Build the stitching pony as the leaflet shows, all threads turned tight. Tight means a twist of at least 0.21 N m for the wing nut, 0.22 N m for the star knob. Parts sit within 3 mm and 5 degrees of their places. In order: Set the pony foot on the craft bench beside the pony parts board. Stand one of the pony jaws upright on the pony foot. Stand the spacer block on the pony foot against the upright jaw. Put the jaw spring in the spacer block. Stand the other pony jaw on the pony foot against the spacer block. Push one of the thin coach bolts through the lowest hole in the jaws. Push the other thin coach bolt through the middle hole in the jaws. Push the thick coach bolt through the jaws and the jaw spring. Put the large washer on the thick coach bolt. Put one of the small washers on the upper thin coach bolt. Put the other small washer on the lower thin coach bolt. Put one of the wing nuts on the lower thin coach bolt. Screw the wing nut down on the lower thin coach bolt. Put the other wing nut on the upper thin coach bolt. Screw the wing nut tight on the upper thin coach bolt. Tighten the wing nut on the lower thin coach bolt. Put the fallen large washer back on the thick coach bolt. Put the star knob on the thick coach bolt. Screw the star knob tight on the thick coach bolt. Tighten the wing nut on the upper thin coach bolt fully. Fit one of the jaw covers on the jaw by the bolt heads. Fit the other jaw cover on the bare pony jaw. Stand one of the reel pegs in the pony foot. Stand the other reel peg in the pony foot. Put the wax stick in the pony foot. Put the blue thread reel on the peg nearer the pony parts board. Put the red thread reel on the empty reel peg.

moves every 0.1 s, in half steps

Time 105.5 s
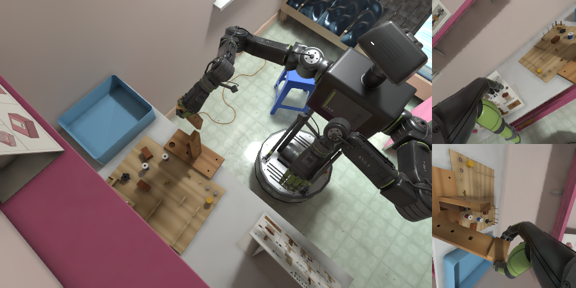C569 R469731380431566530474516405044t516517624i524575626m507575625r490543556l478542551e523722455 L569726315500600501567499574096t515512623i521394624m504394625r487393622l472396602e644690282

R471562503481528515500
R483550502479528514500
R490540502478528511500
R499530502476528510500
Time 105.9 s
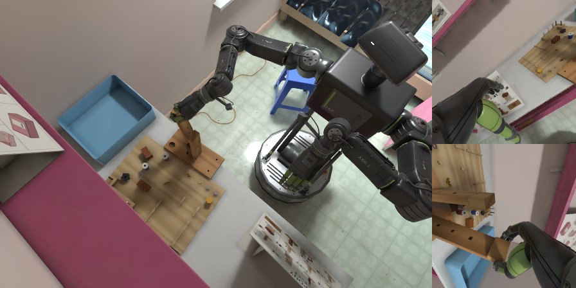C569 R464744381431564535454499411044t516517624i524575626m507575625r490543556l478542551e524726457 L569726315500600501567499574096t515512623i521394624m504394625r487393622l472396602e644690282

R508522502478526511500
R511516501481522510500
R508510502485516508500
hold
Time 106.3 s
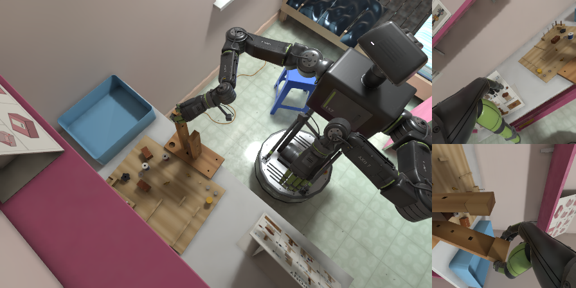C569 R465748381433564537441483421044t516517624i524575626m507575625r490543556l478542551e524728457 L569726315500600501568499574096t515512623i521394624m504394625r487393622l472396602e644690282

R504498500499504502500
hold
R504496500500500500500
hold
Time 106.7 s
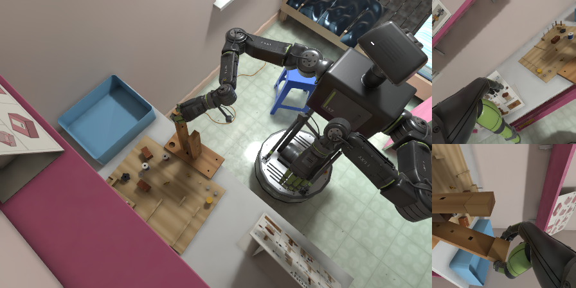C569 R465748381433564538440482422044t516517624i524575626m507575625r490543556l478542551e524728457 L569726315500600501568499574096t515512623i521394624m504394625r487393622l472396602e644690282

R504496500
R510500494499498497500
R515504490
R517504489497498496500
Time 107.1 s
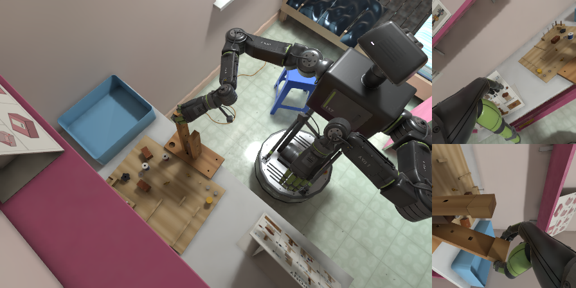C569 R466749380433565537440483422044t516517624i524575626m507575625r490543556l478542551e524729456 L569726315500600501568499574096t515512623i521394624m504394625r487393622l472396602e644690282

R517502489497498496500
R511500492
hold
hold
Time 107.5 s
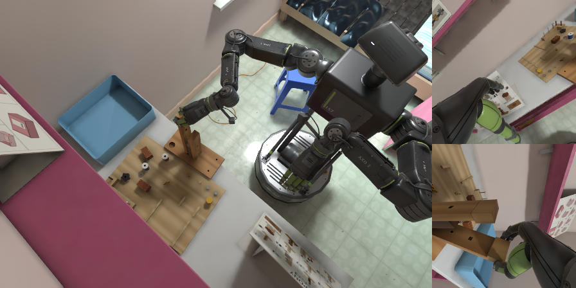C569 R468750378434566536440483421044t516517624i524575626m507575625r490543556l478542551e524729455 L569726315500600501567499574096t515512623i521394624m504394625r487393622l472396602e644690282

hold
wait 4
R503494499498500499500
R504496497499500497500
R504500497
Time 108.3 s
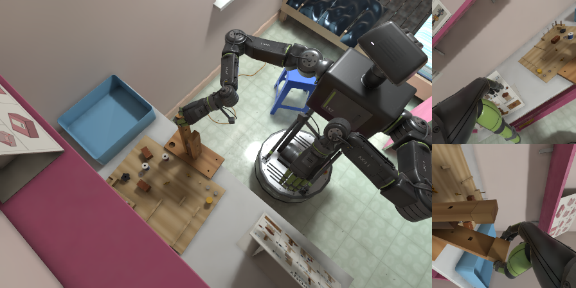C569 R468750378435567536440484422044t516517624i524575626m507575625r490543556l478542551e524729455 L569726315500600501568499574096t515512623i521394624m504394625r487393622l472396602e644690282

R505504496
R505506498
R504506500
R504504502
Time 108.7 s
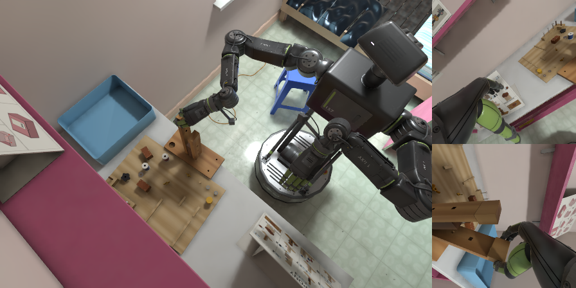C569 R468752378435567536440484422044t516517624i524575626m507575625r490543556l478542551e524730455 L569726315500600501568499574096t515512623i521394624m504394625r487393622l472396602e644690282

hold
R502498505
R502498510
R501498514
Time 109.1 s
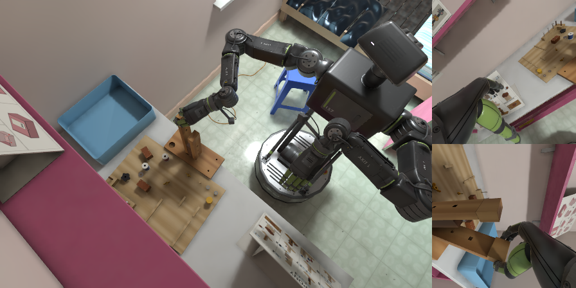C569 R468753379435567536440484421044t516517624i524575626m507575625r490543556l478542551e524729456 L569726315500600501568499574096t515512623i521394624m504394625r487393622l472396602e644690282

R501498512
R493496496505498496500
R484496478511496492500
R481496467514496491500
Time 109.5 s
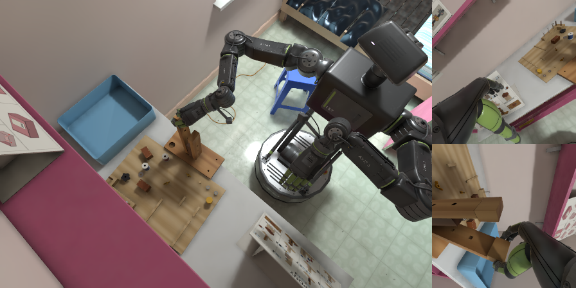C569 R465753378437568538441490420044t516516624i524575626m507575625r490543556l478542551e523730454 L569726315500600501568500574096t515512623i521394624m504394625r487393622l472396602e644690282

R481496467514496491500
R483496468514496491500
R486496470513496493500
R504496471512496504500
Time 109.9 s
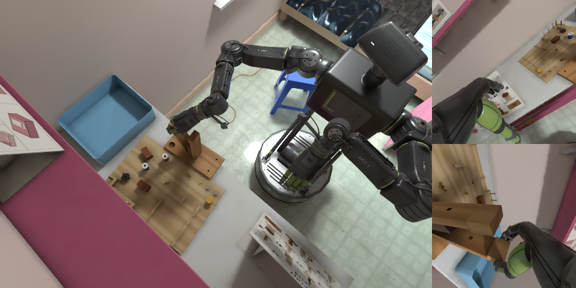C569 R461753371440567543443501418044t516516624i524575626m507575625r490543556l478542551e520732444 L569726315500600501567499574096t515512623i521394624m504394625r487393622l472396602e644690282

R527494471510496512500
R536492474509494516500
R532494478509496516500
R526498482509504514500e495506470
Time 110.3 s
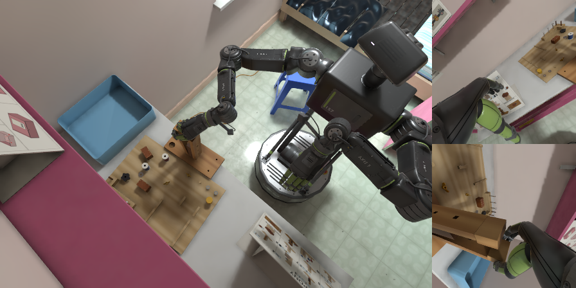C569 R467752366432557546445502417044t516517624i524575626m507575625r490543556l478542551e519734439 L569726315500600501568499574096t515512623i521394624m504394625r487393622l472396602e644689282

R523498483506512510500e494504460
R522498484505506507500
R523500487505498507500
R524502493505496507500
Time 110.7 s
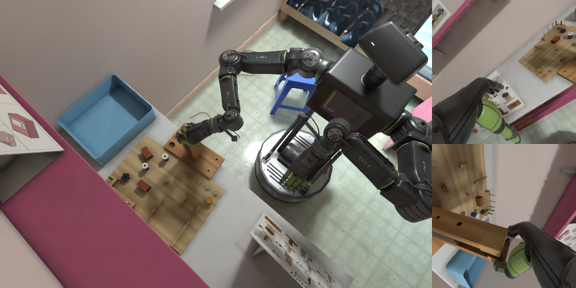C569 R471753363430550550443502418044t515517624i524575626m507575625r490543556l478542551e518735434 L569726315500600501567499574096t515512623i521394624m504394625r487393622l472396602e644689282

R523502492505498507500
R514500494
hold
hold
hold
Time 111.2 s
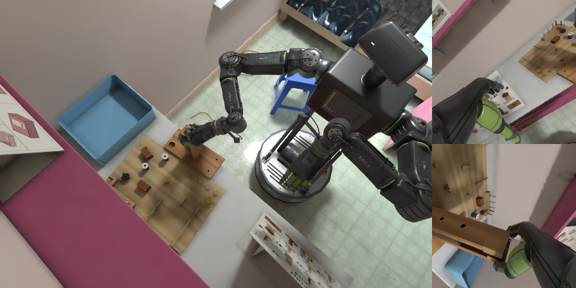C569 R473753362428548551443502418044t515517624i524575626m507575625r490543556l478542551e518736432 L569726315500600501568499574096t515512623i521394624m504394625r487393622l472396602e644689282

R508498498499500502500
R512502495501500503500
R512504495
R506506497
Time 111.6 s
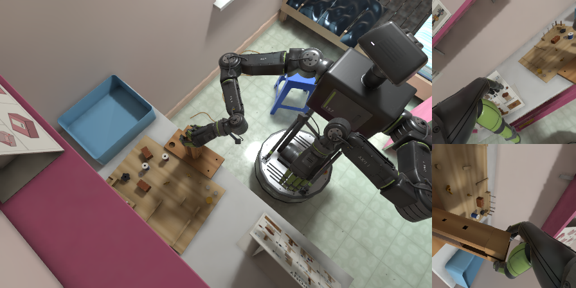C569 R474755361428547551443502418044t515517624i524575626m507575625r490543556l478542551e518737431 L569726315500600501568499574096t515512623i521394624m504394625r487393622l472396602e644689282

R505504498
R504502500
hold
hold
R503488499
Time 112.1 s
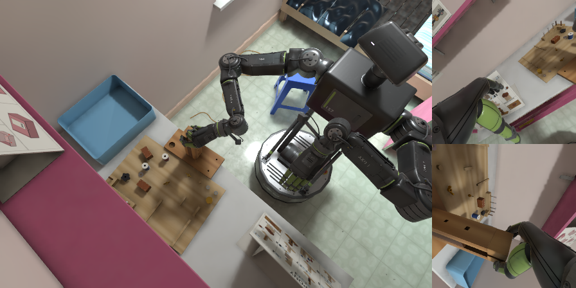C569 R474756361428547551443502418044t515517624i524575626m507575625r490543556l478542551e518737431 L569726315500600501567499574096t515512623i521394624m504394625r487393622l472396602e644689282

R502478501
R502474505496500500500
R501478512494500499500
R497484519491500495500
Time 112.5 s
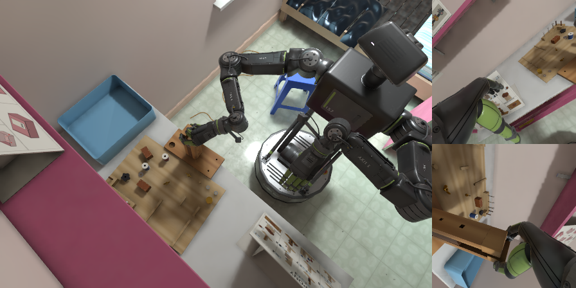C569 R474752362428548550443500418044t515517624i524575626m507575625r490543556l478542551e518736433 L569726315500600501567499574096t515512623i521394624m504394625r487393622l472396602e644689282

R492488523488502496500
R492492523488502496500
R495490522488500496500
R495488522488500496500
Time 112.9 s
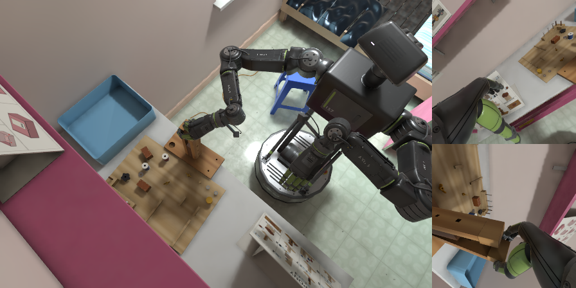C569 R472751367430555546443495418044t515517624i524575626m507575625r490543556l478542551e519734439 L569726315500600501568499574096t515512623i521394624m504394625r487393622l472396602e644689282

R494488524488502496500
R494490524488502493500
R494490524488500496500
R495488522488500496500
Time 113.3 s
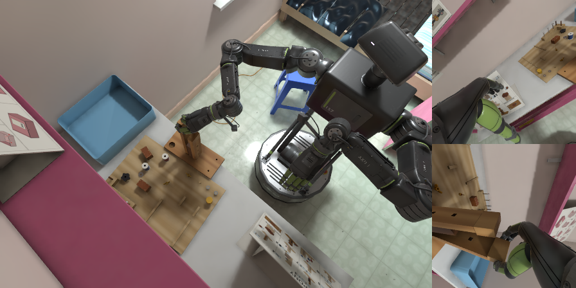C569 R470749372432561541442490419044t515517624i524575626m507575625r490543556l478542551e521732446 L569726315500600501568499574096t515512623i521394624m504394625r487393622l472396602e644689282

R495490522488502496500
R494490524488502496500
R494492524488500496500
R497498519490500497500
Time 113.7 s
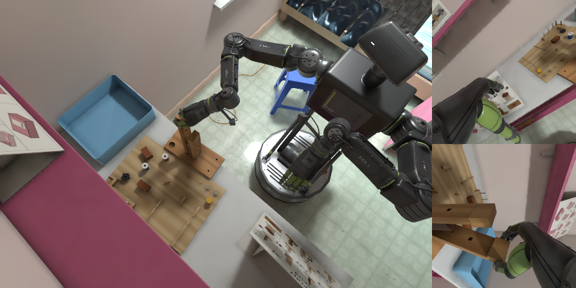C569 R468748377434566537441485421044t515517624i524575626m507575625r490543556l478542551e523730453 L569726315500600501568499574096t515512623i521394624m504394625r487393622l472396602e644690282

R500506513493500496500
R501506507i497478494
R502500501
hold
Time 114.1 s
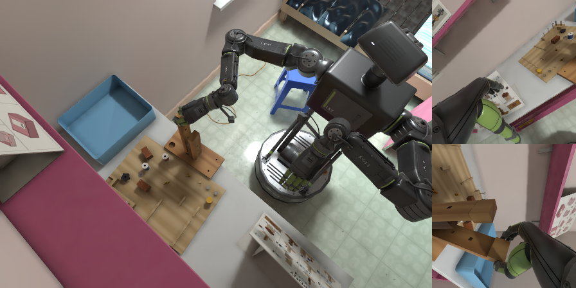C569 R467750378436568535440484421044t515517624i524575626m507575625r490543556l478542551e524729456 L569726315500600501568499574096t515512623i521394624m504394625r487393622l472396602e644690282

hold
R504498500
R506500501497500501500
R505504498
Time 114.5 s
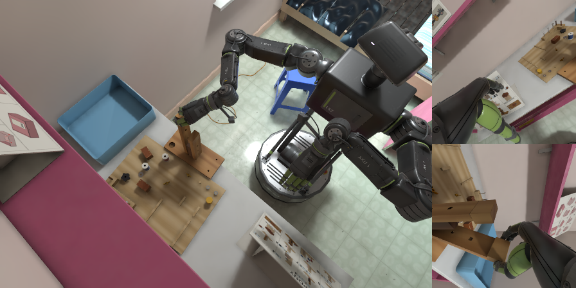C569 R468750378435568534440483422044t515517624i524575626m507575625r490543556l478542551e524729456 L569726315500600501567499574096t515512623i521394624m504394625r487393622l472396602e644690282

R504506497
R504508497
R504506500
R504502502
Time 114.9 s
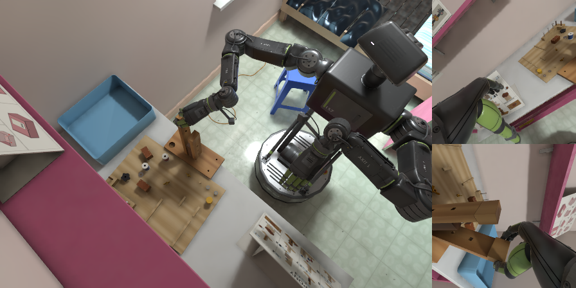C569 R468753378435568534440483422044t515517624i524575626m507575625r490543556l478542551e524730456 L569726315500600501567499574096t515512623i521394624m504394625r487393622l472396602e644690282

R503500504
R502498505
R502498510
R502496513
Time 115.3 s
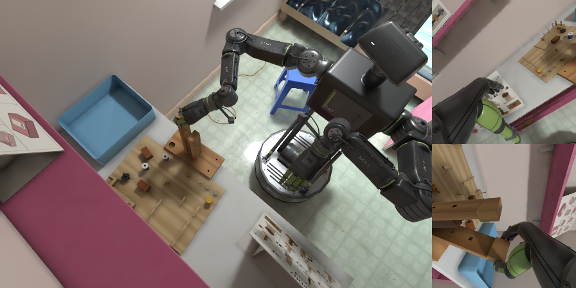C569 R467753380435568534440483422044t515517624i524575626m507575625r490543556l478542551e525729457 L569726315500600501568499574096t515512623i521394624m504394625r487393622l472396602e644690282

R499496511501500498500
R493496496505498496500
R484496478511498492500
R481496467514496491500
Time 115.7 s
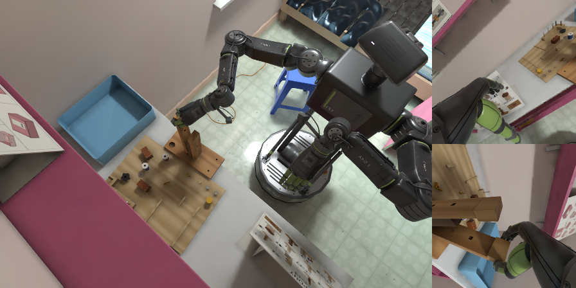C569 R465753378438569537441489420044t516517624i524575626m506575625r490543556l478542551e524730455 L569726315500600501568500574096t515512623i521394624m504394625r487393622l472396602e644690282

R482496466514496491500
R483496468514496491500
R486498470513496493500e486502454
R506496472510496503500e490498468
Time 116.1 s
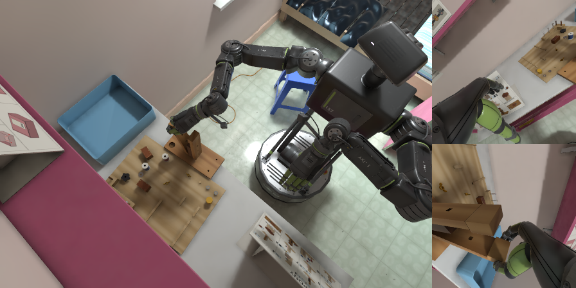C569 R461754371440568542443501418044t515517624i524575626m506575625r490543556l478542551e520732444 L569726315500600501567499574096t515512623i521394624m504394625r487393622l472396602e644689282

R526492473509496514500e494504477
R535494473509496516500
R532494478509496516500
R526498480510504512500
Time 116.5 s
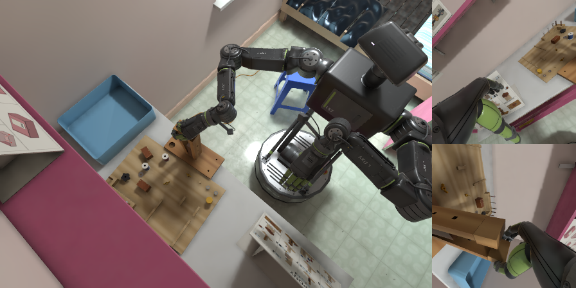C569 R467752366432558545445501416044t515517624i524575626m507575625r490543556l478542551e519733439 L569726315500600501567499574096t515512623i521394624m504394625r487393622l472396602e644689282

R523500483507512508500
R522502484505506507500
R523504487504498509500
R523506492505496507500
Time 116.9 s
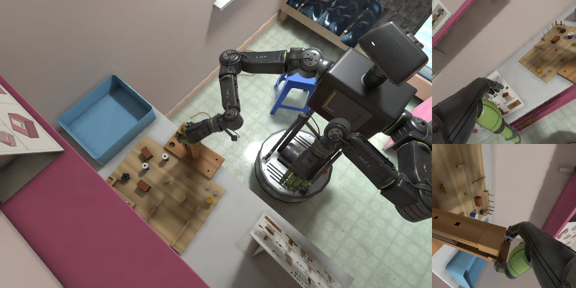C569 R471752363430551549443500418044t513517624i524575625m506575625r490543556l478542551e518735434 L569726315500600501568499574096t515512623i521394624m504394625r487393622l472396602e644690282

R523506492504498505500
R514506494504500502500
hold
hold
hold
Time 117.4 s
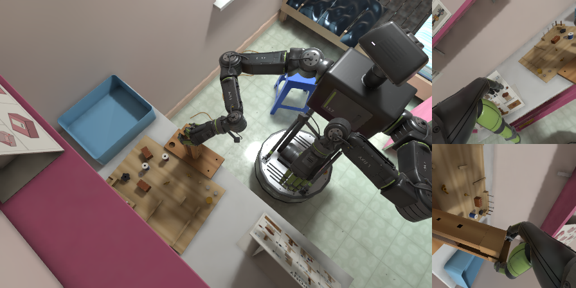C569 R473752362428549550443500418044t513517624i523575625m506575625r490543556l478542551e518736432 L569726315500600501567499574096t515512623i521394624m504394625r487393622l472396602e644690282

R504498502
R503490504
R499484506498500499500
R499480511494500499500
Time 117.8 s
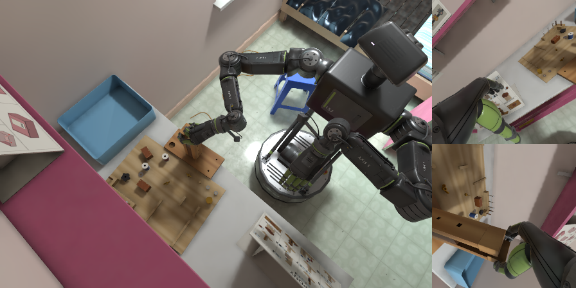C569 R472751362429549550443501418044t515517624i524575625m506575625r490543556l478542551e518735433 L569726315500600501568499574096t515512623i521394624m504394625r487393622l472396602e644690282

R500484516492500498500
R498488521490502497500
R495492522488502496500
R495494522488502496500
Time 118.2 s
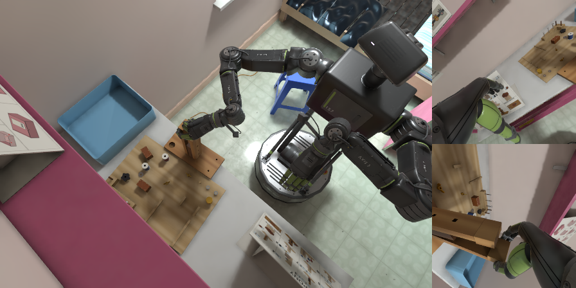C569 R471749366430554547442496419044t515516624i524575626m506575625r490543556l478542551e519734438 L569726315500600501568499574096t515512623i521394624m504394625r487393622l472396602e644689282

R497496523488500496500
R497494523488500496500
R497494523488502496500
R497494523488502496500
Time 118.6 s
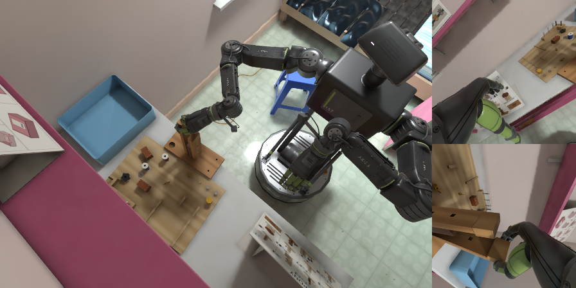C569 R470749371432560543441491420044t515516624i524575626m506575625r490543556l478542551e520732445 L569726315500600501567499574096t515512623i521394624m504394625r487393622l472396602e644690282

R495494522488502496500
R495492522490502497500
R497494523489500499500
R498496521488500498500
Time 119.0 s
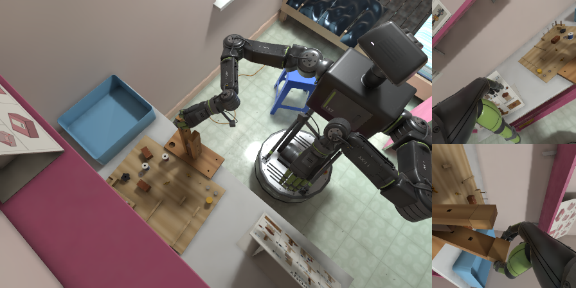C569 R468749376434565538440486421044t515516624i524575626m506575625r490543556l478542551e522730451 L569726315500600501568499574096t515512623i521394624m504394625r487393622l472396602e644690282

R498502517490502497500
R501510512495502497500
R502508505
hold
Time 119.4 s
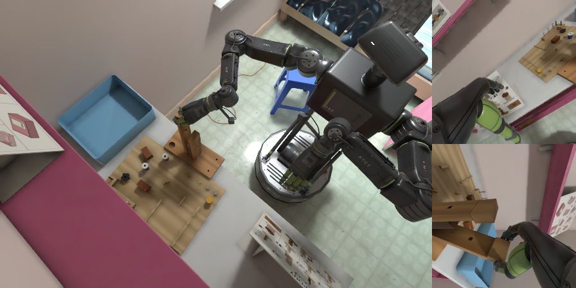C569 R468751379436568536439483423044t515516624i524575626m507575625r490543556l478542551e524729455 L569726315500600501568499574096t515512623i521394624m504394625r487393622l472396602e644690282

hold
hold
R504494500499498502500
R506494501499496502500
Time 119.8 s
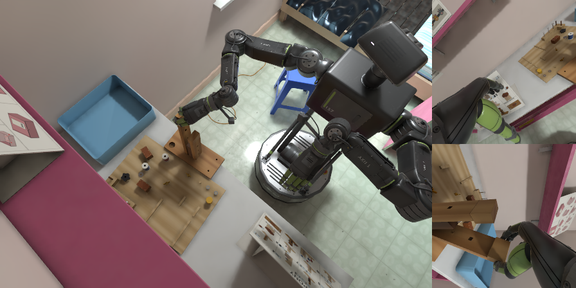C569 R468751378435567535440482422044t515516624i524575626m507575625r490543556l478542551e524729455 L569726315500600501567499574096t515512623i521394624m504394625r487393622l472396602e644690282

R505500498
R505504496
R504508497
R503506499
